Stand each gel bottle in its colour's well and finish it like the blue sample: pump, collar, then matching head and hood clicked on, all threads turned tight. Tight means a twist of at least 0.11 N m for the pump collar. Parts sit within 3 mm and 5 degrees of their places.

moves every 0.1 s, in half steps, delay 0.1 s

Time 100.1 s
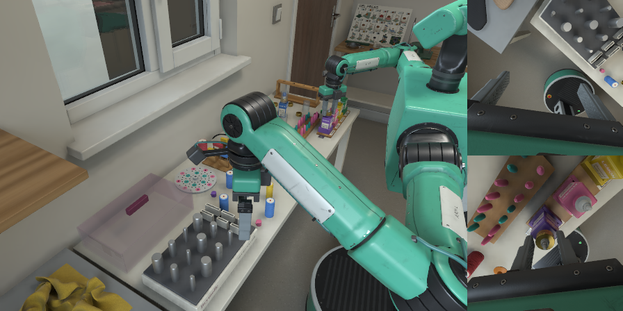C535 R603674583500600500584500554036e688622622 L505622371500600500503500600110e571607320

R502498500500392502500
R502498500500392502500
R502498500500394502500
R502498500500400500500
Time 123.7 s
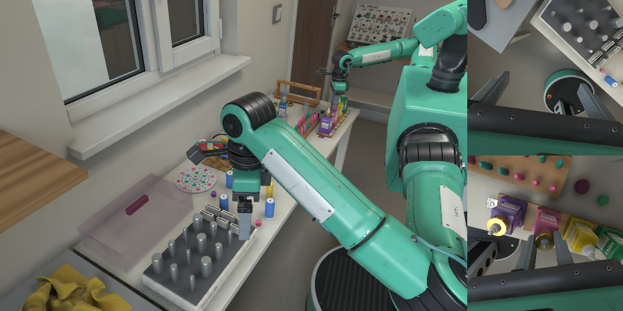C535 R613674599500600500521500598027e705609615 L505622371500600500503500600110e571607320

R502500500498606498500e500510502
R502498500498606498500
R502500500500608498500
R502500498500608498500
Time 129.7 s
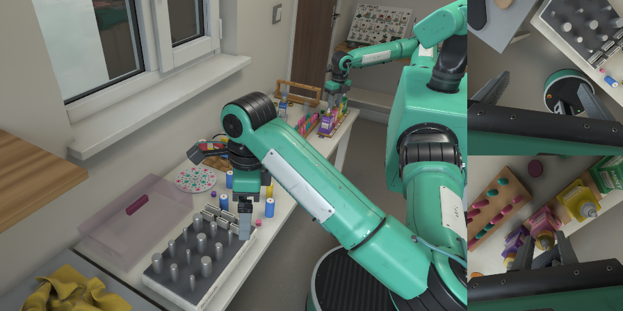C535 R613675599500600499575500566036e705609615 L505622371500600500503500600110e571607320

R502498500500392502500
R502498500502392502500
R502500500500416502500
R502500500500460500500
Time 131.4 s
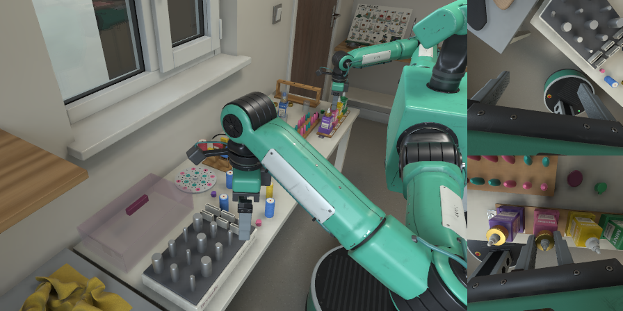C535 R613674599500600500548500588027e704610615 L505622371500600500503500600110e571607320

R502500500500608500500
R502500500498608498500
R502500500498608498500
R502500500500608498500
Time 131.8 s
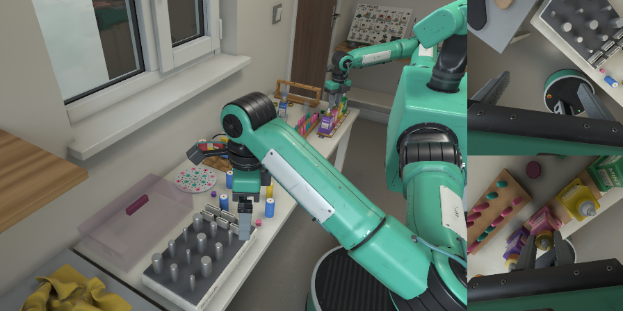C535 R613675599500600499596500526027e705609615 L505622371500600500503500600110e571607320

R504500499500608498500
R504500499498608498500
R504500499498608498500
R504500499500608498500e498512502
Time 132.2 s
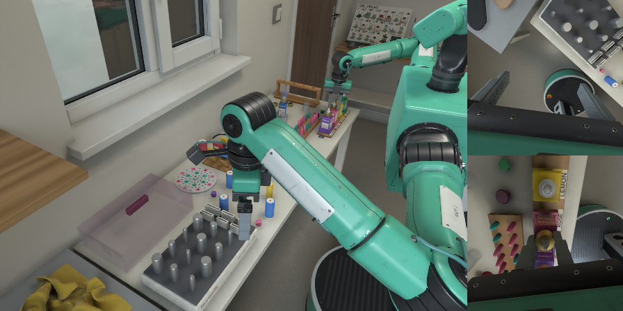C535 R613675599499600500585500448027e705608615 L505622371500600500503500600110e571607320

R502500498500608498500
R502500498498606498500
R504500499498608498500
R503500497498608498500
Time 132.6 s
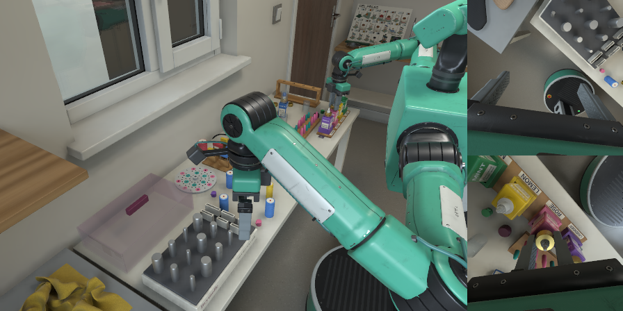C535 R613675599499600500521501402027e705609615 L505622371500600500503500600110e571607320

R502500498498608498500
R502500498498606498500
R502500498498608498500
R502500498498608500500
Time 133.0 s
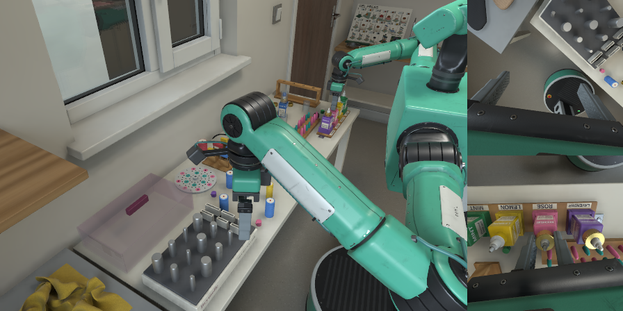C535 R613675599500600501452500412027e705609615 L505622371500600500503500600110e571607320

R502500498498608500500
R502500498498608500500
R500500498498608500500
R500500500498608500500
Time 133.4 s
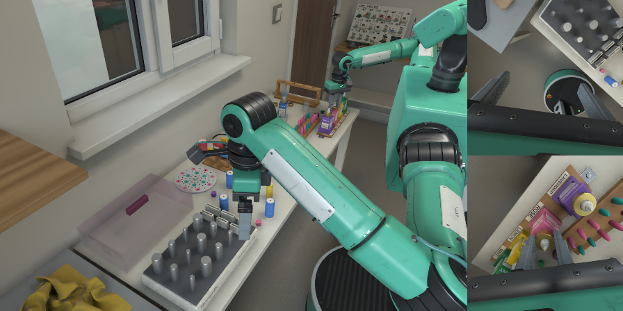C535 R613675599500600500401500485027e704609615 L505622371500600500503500600110e571607320

R500500500498608500500
R502500500498608500500e502508500
R502500500500608500500
R502500500500600500500
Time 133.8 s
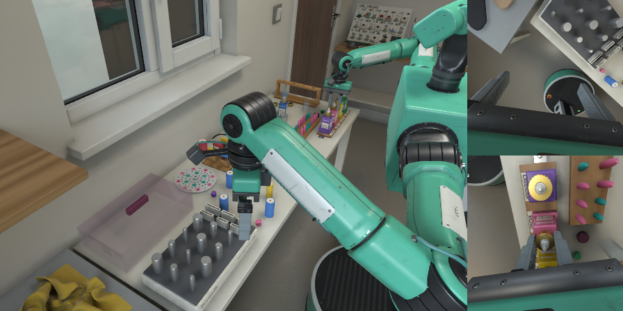C535 R613675599500600500421500562027e705610615 L505622371500600500503500600110e571607320

R502500500500562500500
hold
hold
R502500500500500500500
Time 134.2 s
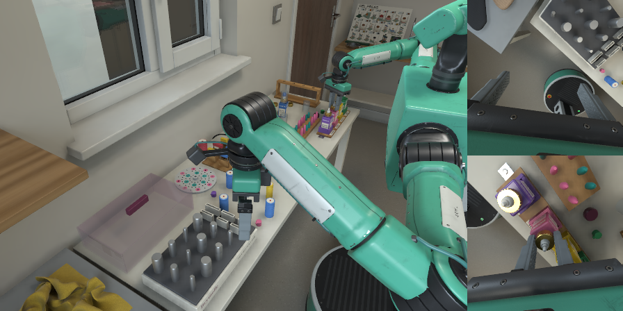C535 R613675599500600500449500586027e705609615 L505622371500600500503500600110e571607320

R502500500500500500510
R502500500500500500509
hold
hold
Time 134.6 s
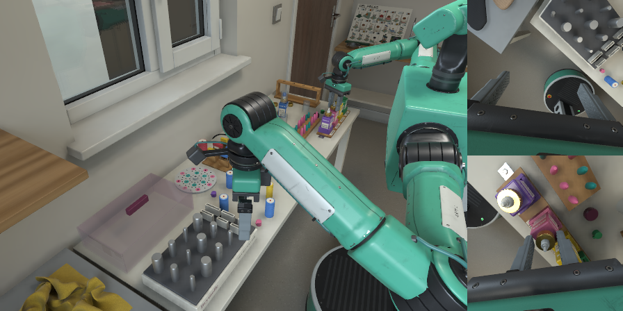C535 R613675599500600500449500586036e705609615 L505622371500600500503500600110e571607320

R502498500500492500500
R502498500500456500500
R500498500500416502500
R500498500500398502500
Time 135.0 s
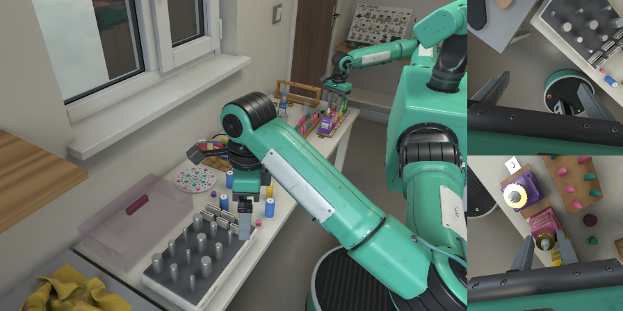C535 R613675599500600500424500565036e705609615 L505622371500600500503500600110e571607320

R502498500500394502500
R502500500500392500500
R502500500500392500500
R502500500500392502500
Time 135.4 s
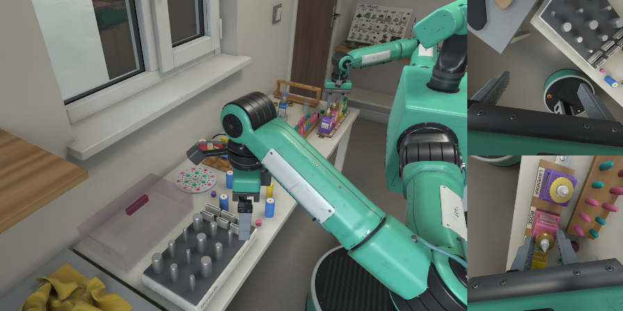C535 R613675599500600499400500491036e704609615 L505622371500600500503500600110e571607320

R502498500500392502500
R502498500500392502500
R502498500500392502500
R502498500500394502500
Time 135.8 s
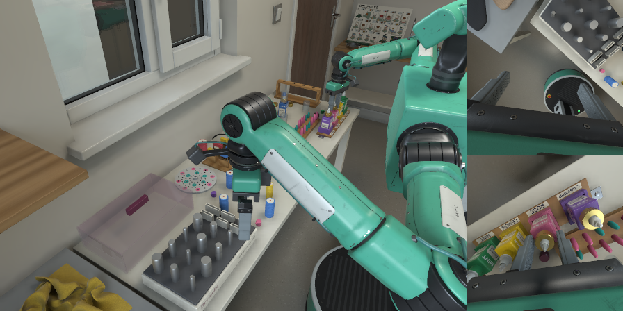C535 R613675599500600499438499421036e704609615 L505622371500600500503500600110e571607320

R502500500500394502500e502508502
R502500500500394502500
R502498500500392502500
R502498500500394502500
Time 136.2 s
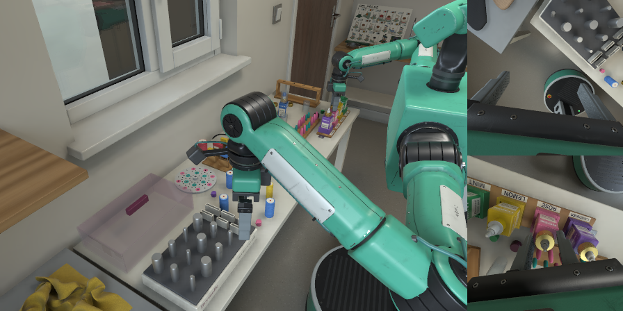C535 R613675599500600499514499401036e705609615 L505622371500600500503500600110e571607320

R502498500500392502500
R502500500502392502500
R502500500502394502500
R502498500500394500500
